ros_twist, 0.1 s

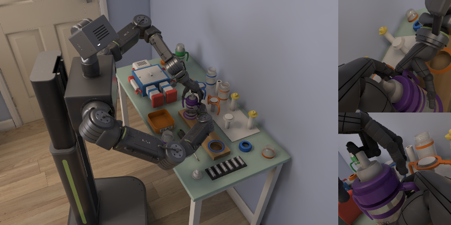R 483 179 72, -59 68 -42, 76 66 0, 50, tips 12 6 104, 18 68 106, 3 70 106, -10 69 102, -23 65 92. L 481 180 130, -2 0 -100, -98 22 2, 71, tips 13 3 104, 20 -81 105, 5 -81 105, -8 -34 55, -18 -32 50. Base. Camera 241 -1026 1147, 8 74 -67, 99 -10 0

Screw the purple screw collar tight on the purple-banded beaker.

right_twist: {linear: {x: 0.000, y: 0.000, z: 0.000}, angular: {x: 0.00, y: 0.00, z: 0.00}}
right_gripper: {position: 0.036}
right_thumb: {thumb_x: 0.000, thumb_y: 0.000, thumb_z: 0.000}
right_index: {index_x: 0.000, index_y: 0.000, index_z: 0.000}
right_middle: {middle_x: 0.000, middle_y: 0.000, middle_z: 0.000}
right_ring: {ring_x: 0.000, ring_y: 0.000, ring_z: 0.000}
right_little: {little_x: 0.000, little_y: 0.000, little_z: 0.000}
left_twist: {linear: {x: -0.004, y: 0.000, z: -0.002}, angular: {x: -0.09, y: 0.01, z: 1.93}}
left_gripper: {position: 0.063}
left_thumb: {thumb_x: 0.001, thumb_y: -0.026, thumb_z: 0.005}
left_index: {index_x: -0.001, index_y: 0.019, index_z: 0.001}
left_middle: {middle_x: 0.000, middle_y: 0.015, middle_z: 0.000}
left_ring: {ring_x: 0.000, ring_y: 0.000, ring_z: 0.000}
left_little: {little_x: 0.000, little_y: 0.000, little_z: 0.000}
cmd_vel: {linear: {x: 0.000, y: 0.000}, angular: {z: 0.00}}
